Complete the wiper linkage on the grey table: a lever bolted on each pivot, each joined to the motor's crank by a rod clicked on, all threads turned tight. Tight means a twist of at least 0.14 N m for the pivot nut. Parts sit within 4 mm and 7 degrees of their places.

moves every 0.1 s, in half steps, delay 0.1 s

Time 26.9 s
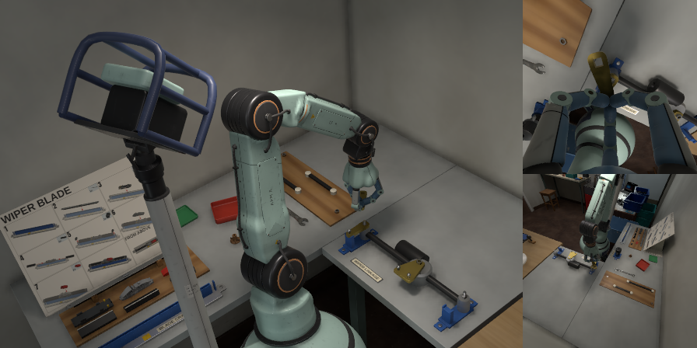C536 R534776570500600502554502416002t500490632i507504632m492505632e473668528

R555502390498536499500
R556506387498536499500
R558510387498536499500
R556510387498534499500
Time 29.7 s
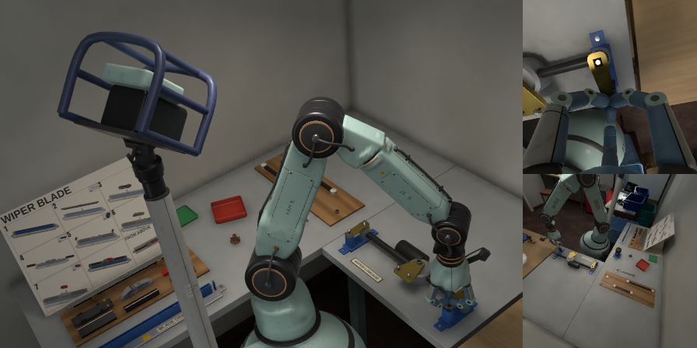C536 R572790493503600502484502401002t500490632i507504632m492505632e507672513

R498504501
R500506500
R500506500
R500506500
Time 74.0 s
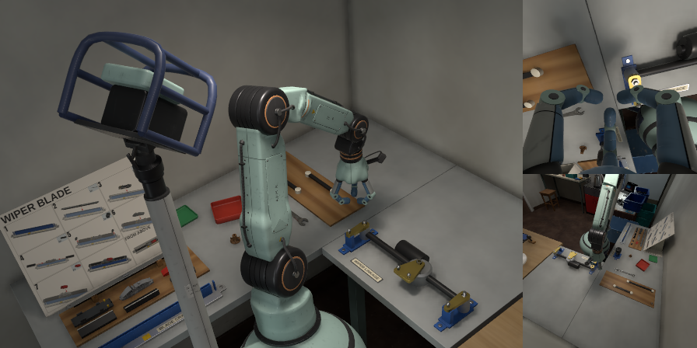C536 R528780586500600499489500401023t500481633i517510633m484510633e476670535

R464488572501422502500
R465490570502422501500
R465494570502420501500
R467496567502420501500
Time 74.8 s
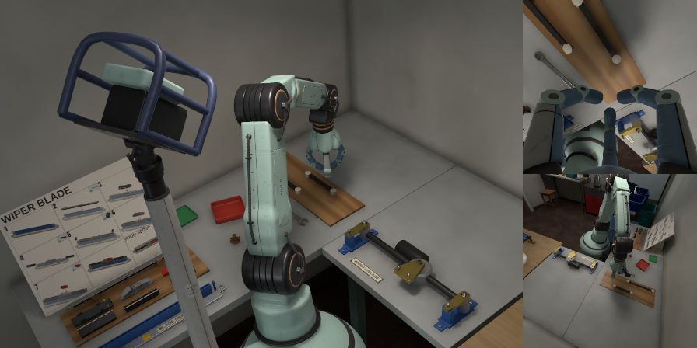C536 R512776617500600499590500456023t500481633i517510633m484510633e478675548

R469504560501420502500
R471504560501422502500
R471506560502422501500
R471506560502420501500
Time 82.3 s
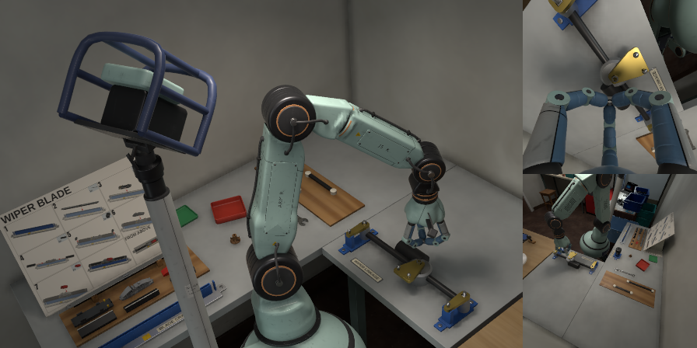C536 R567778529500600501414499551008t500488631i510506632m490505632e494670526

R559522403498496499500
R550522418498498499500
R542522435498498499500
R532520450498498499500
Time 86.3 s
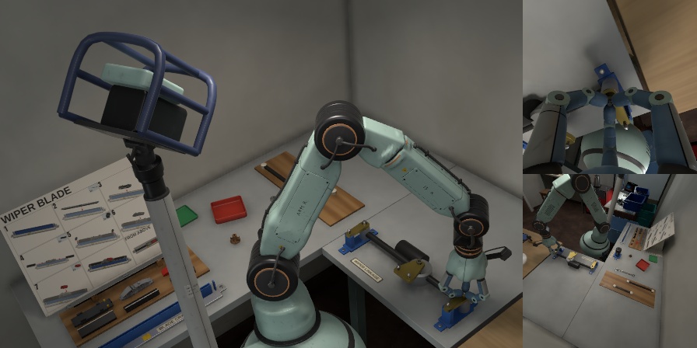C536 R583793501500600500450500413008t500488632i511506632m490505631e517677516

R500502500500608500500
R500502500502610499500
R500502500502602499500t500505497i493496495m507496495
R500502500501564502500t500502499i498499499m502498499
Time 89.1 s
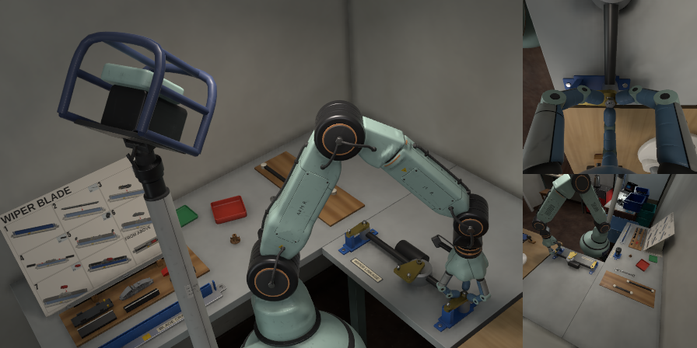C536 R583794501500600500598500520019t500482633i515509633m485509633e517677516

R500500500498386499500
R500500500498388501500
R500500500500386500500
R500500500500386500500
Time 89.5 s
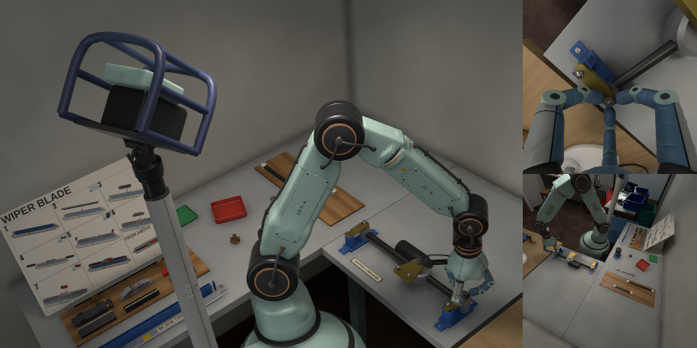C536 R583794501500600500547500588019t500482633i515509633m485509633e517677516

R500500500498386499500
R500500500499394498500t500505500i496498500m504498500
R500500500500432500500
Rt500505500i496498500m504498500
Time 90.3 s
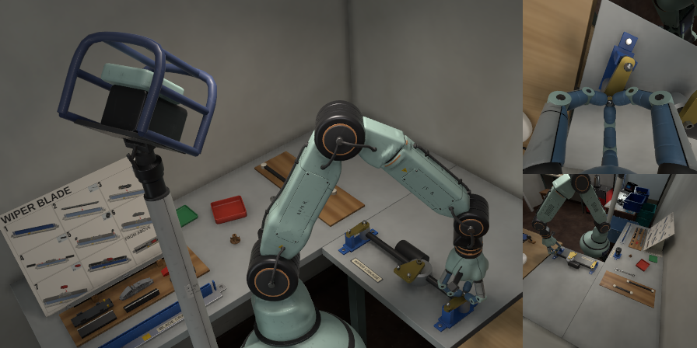C536 R583793501500600500458500591010t500487634i511506633m489506634e517677516

R500502500500610500500t500508495i491496493m508495493
R500500500502614499500t500509494i489495492m511494492
R500500500502614499500
R500500500501614502500m510494492
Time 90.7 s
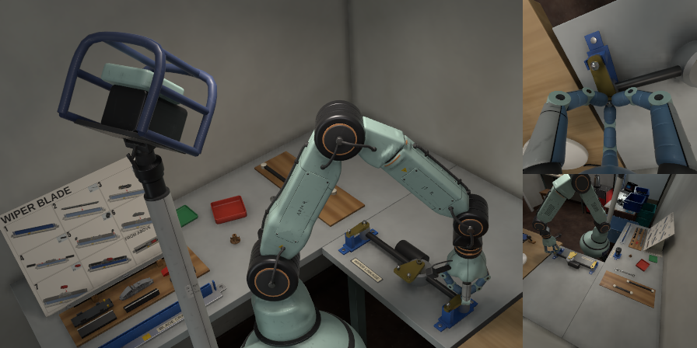C536 R583794501501600500533500594008t500488632i510506632m490506632e517677516

R500500500501614502500
R500500500502614499500
R500498500502614499500
R500498500501614502500
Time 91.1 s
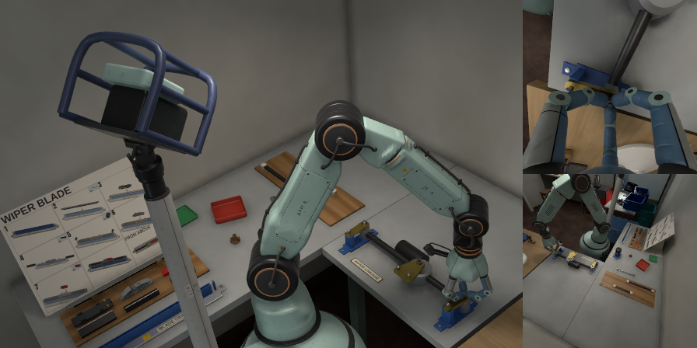C536 R583794501501600500594499535007t500488632i510506632m490507632e517677516

R500500500501614502500
R500500500500614500500
R500500500500612500500
R500500500502614499500
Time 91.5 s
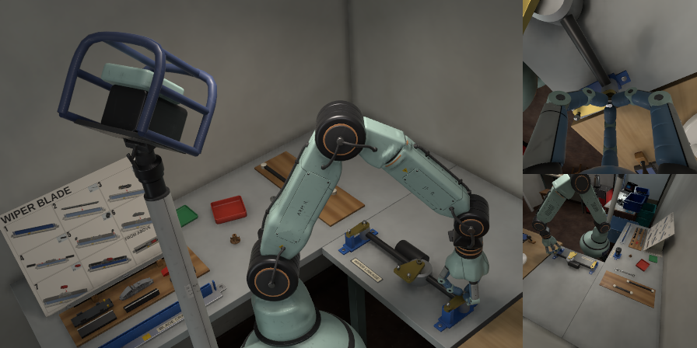C536 R583794501500600500587500451007t500488632i510506632m490506632e518677516

R500500500502614499500t500507496m509493493
R500498500500616500500
R500498500500612500500
R500500500500612500500
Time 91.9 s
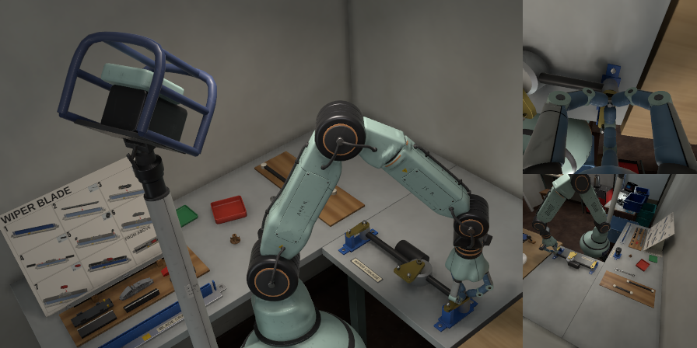C536 R583794501500600500518500402007t500488632i510506632m490506632e518677516

R498500501500614500500
R498500501502614499500
R500500500502616499500
R500500500501614502500
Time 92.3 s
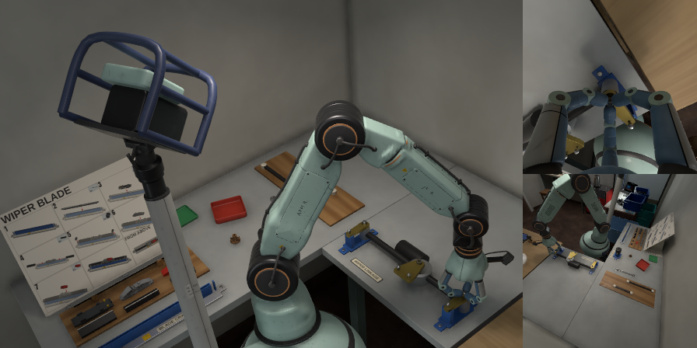C536 R583794501501600500437501422007t500488632i510506632m490506632e517677516

R500500500501612502500
R500500500500608500500t500505497i493496495m507495495
R500500500500568500500t500502499i497498499m503498499
R500500500500524500500t500499500i501500500m499500500
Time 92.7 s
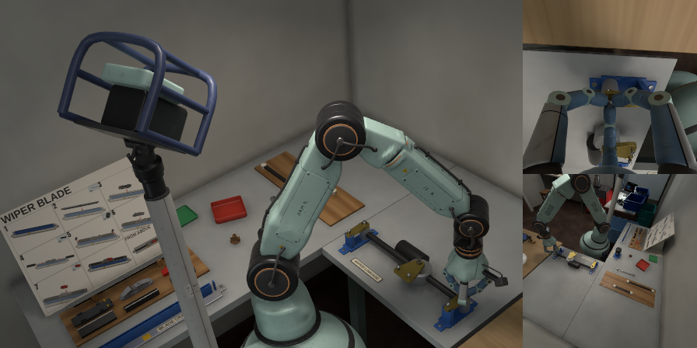C536 R583794501500600500400500496008t500488633i510506632m490506632e518677516

R500500500500504500500t500497500i503502500m497502500
Rt500495499i504503499m496502499
Rt500495500i505503500m495503500
Ri503502500m497502500
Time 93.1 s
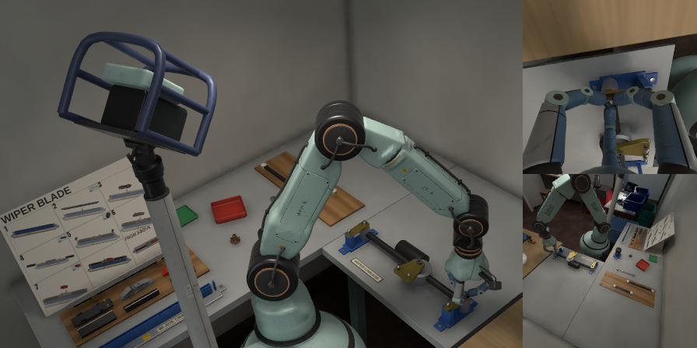C536 R583794501500600500400500507014t500485633i513507632m487508632e518677516

R500500500500492500500
R500500500500452500500
R500500500500408500500
R500500500500388500500
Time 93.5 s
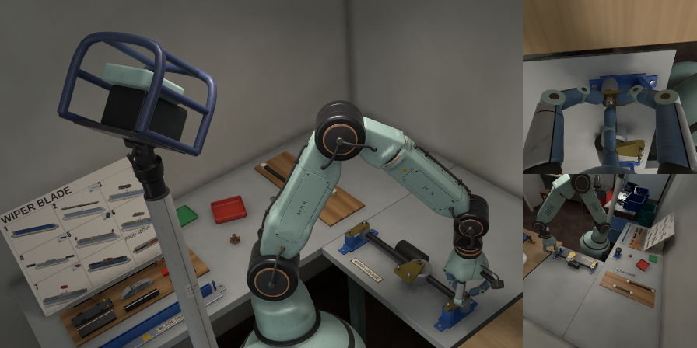C536 R583794501500600500400500491021t500481633i516509632m484509632e518677516

R500500500499386498500
R500500500499384498500
R500500500498386501500
R500500500498384501500
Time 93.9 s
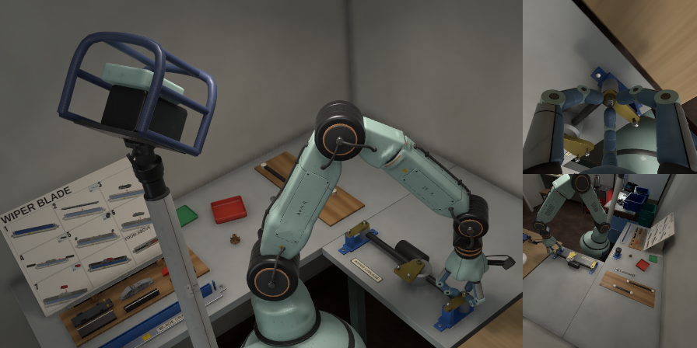C536 R583794501501600500442501419021t500481633i516509632m484509632e517677516

R500500500500386500500
R500500500500384500500
R500500500500386500500
R500500500500384500500
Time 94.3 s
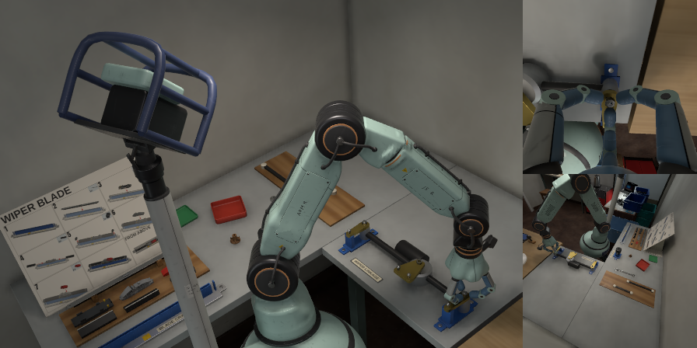C536 R583794501500600500525500403021t500481633i516509632m484509632e518677516

R500500500500386500500
R500500500499386498500
R500500500499384498500
R500500500500388500500
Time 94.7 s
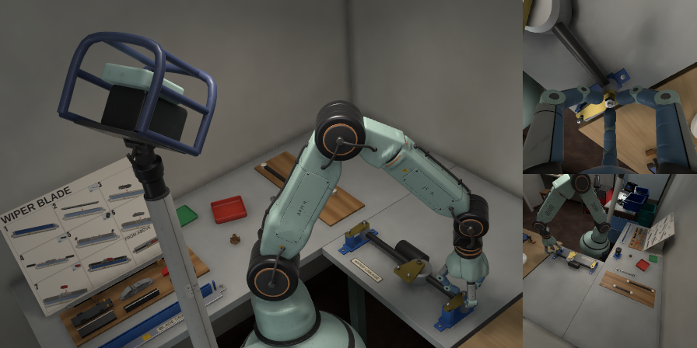C536 R583794501501600500591499459021t500481633i516509632m484509632e517677516

R500500500498384501500
R500500500498386501500
R500500500500386500500
R500500500500384500500
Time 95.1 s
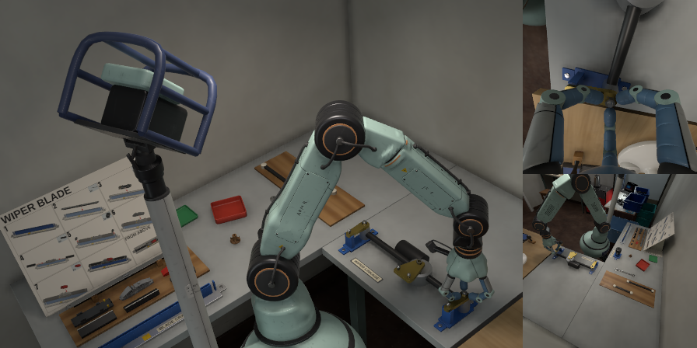C536 R583794501500600500590500543021t500481633i516509632m484509632e517677516

R500500500499386498500
R500500500499384498500
R500500500498384499500
R500500500498386501500
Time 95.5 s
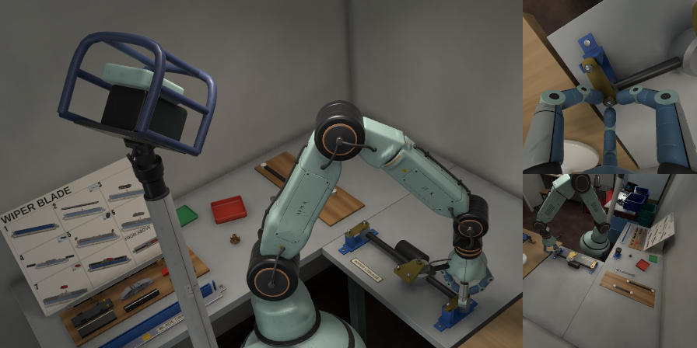C536 R583794501501600501524499597021t500481633i516509632m484509632e517677516

R500500500498394501500t500506499i496498500m504498500
R500500500500434500500t500506499
Rt500505500i496498500m504497500
Rt500504500i496498500m504497500
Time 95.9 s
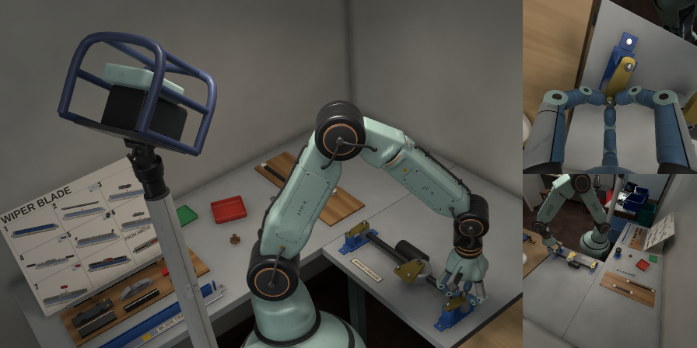C536 R583794501500600500454500589014t500486632i513508632m486508632e518677516

R500500500500508500500t500498500i496498500m504497500
R500500500500548500500t500498500i498499500m499500500
R500502500500592500500t500503498i497498497m504498497
R500502500500610500500t500507496i493496494m508495494
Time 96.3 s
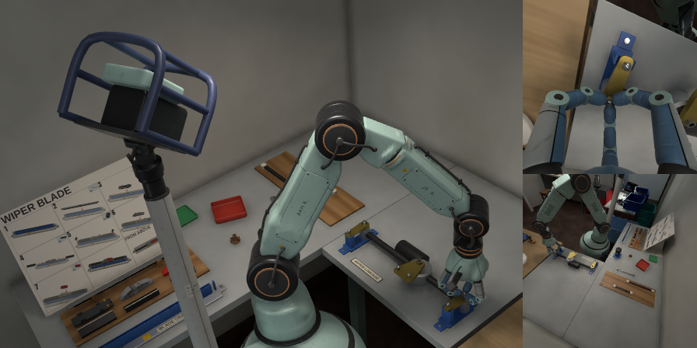C536 R583794501500600500467500595011t500485633i511506633m489507633e517677516

R500500500500612500500t500509495i490495492m511493492
R500500500502616499500
R500500500502614499500
R500500500501614502500m510494493
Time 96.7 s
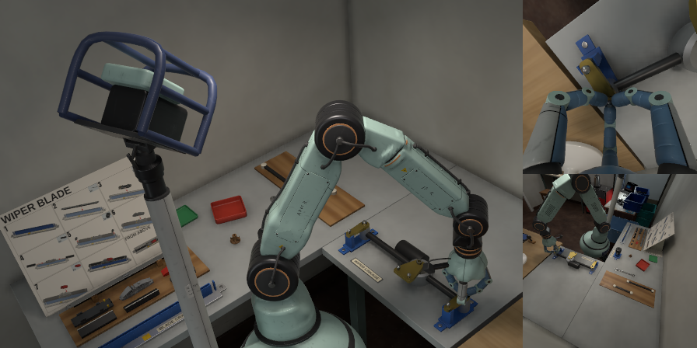C536 R583794501501600500550500586008t500488632i510506632m489506632e517677516

R500500500501614502500
R500500500502616499500
R500500500502616499500
R500500500500616500500
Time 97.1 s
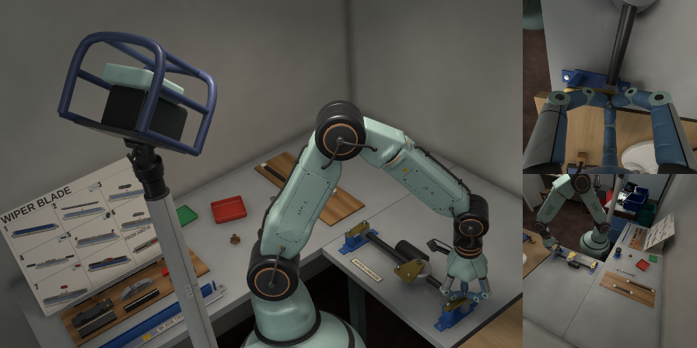C536 R583794501500600500598500518008t500488632i510506632m489506632e518677516

R500498500500614500500
R500498500502612499500
R500500500502616499500
R500500500501616502500
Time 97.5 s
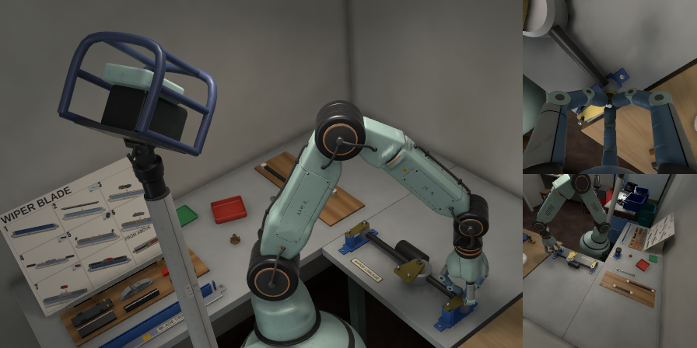C536 R583794501500600500577500436008t500488632i510506632m489506632e518677516

R498500501501614502500
R498500501500612500500
R498498501500616500500
R498498501500614500500
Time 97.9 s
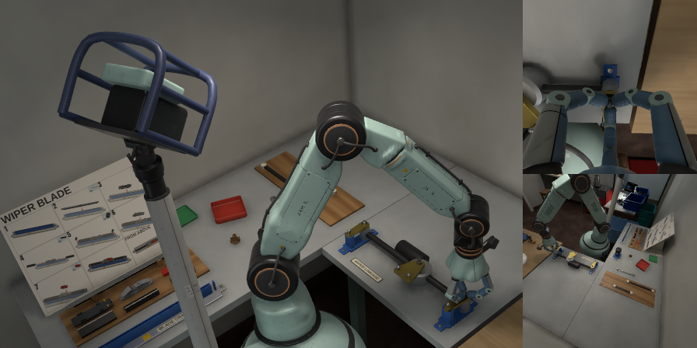C536 R583794501500600500499500400008t500488632i510506632m490506632e518677516

R498500501500614500500
R498500501500614500500m510495492
R498498501502614499500
R498498501502614499500
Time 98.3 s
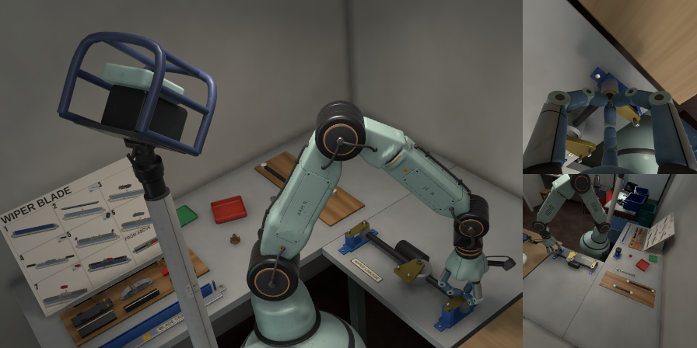C536 R583794501500600500423500436008t500488632i510506632m490506632e518677516

R500498500500606500500t500505496i493496495m508496494
R501498502501564502500t500502499i498499499m503499498
R501498502500524500500t500499500i501501500m499500500
Rt500497500i502502500m497501500
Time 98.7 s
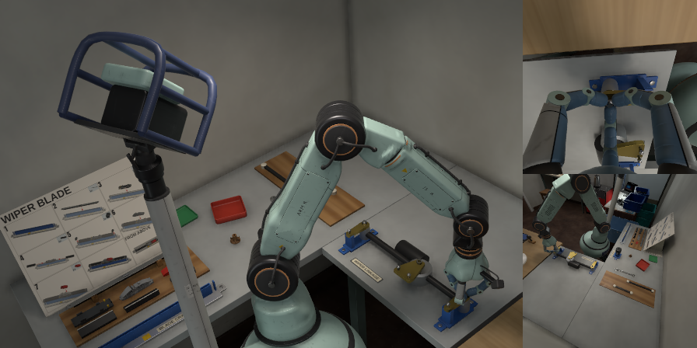C536 R583794501500600500400500502008t500488632i511506632m490507632e518677516

R498500501t500495500i504502500m496502500
hold
Rm497501500
R500500500500492500500i501501500
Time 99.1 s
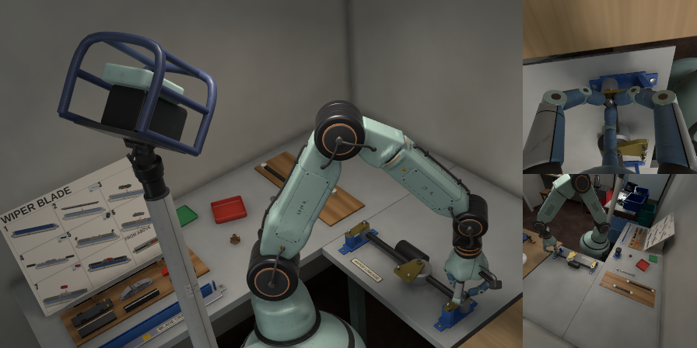C536 R583794501501600500400501504017t500483632i514508632m486509633e517677516

R500500500500452500500t500499500
R500500500500410500500
R500500500498390501500
R500500500498388501500i501500500
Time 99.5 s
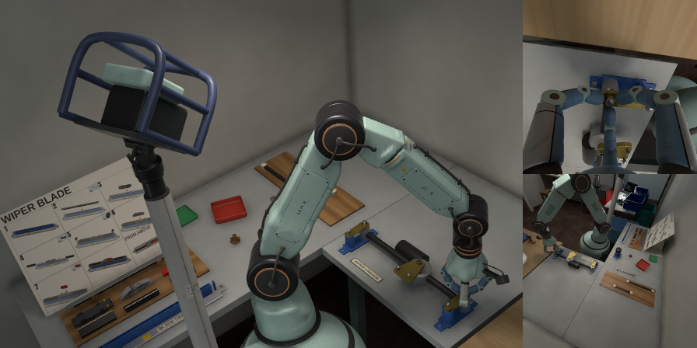C536 R583794501501600500405501469019t500482632i515509632m485509633e517677516

R500500500500386500500
R500500500500386500500
R500500500500388500500
R500500500500388500500
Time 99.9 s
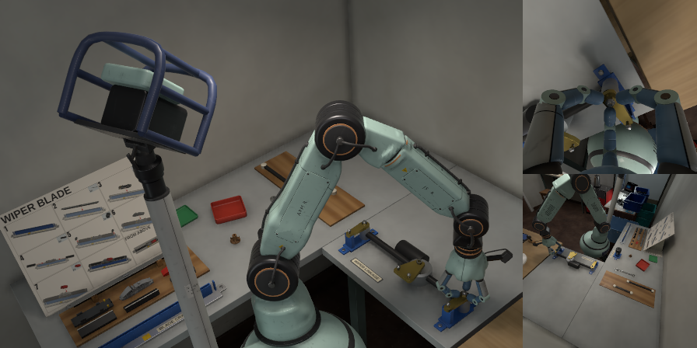C536 R583794501500600500462500407020t500482632i516509632m485509633e518677516

R502500499499386498500
R500500500499388498500
R500500500500388500500
R500500500500388500500
